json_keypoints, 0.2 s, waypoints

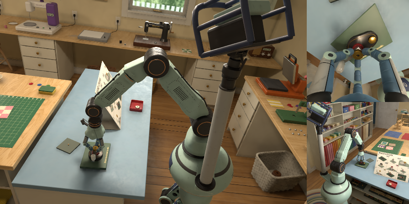R 476 142 83, 0 0 -100, -79 -61 0, 25, tips 0 -20 146, 17 10 147, -18 10 147. Base. Camera 76 924 958, 15 -82 -55, -96 -25 12
{"arm": {"points": [475.6, 142.2, 202.5, 493.2, 155.5, 82.5, 457.9, 128.0, 82.6], "thumb": [0.0, -20.0, 146.1], "index": [17.3, 10.5, 146.6], "middle": [-18.4, 9.8, 147.1]}, "base": [0.0, 0.0, 0.000]}

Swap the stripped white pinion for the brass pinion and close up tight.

{"arm": {"points": [475.3, 141.3, 203.5, 488.6, 162.7, 83.7, 462.6, 121.1, 83.4], "thumb": [0.0, -22.5, 146.0], "index": [19.6, 11.7, 146.4], "middle": [-19.3, 11.5, 146.9]}, "base": [-0.1, 0.0, 0.000]}
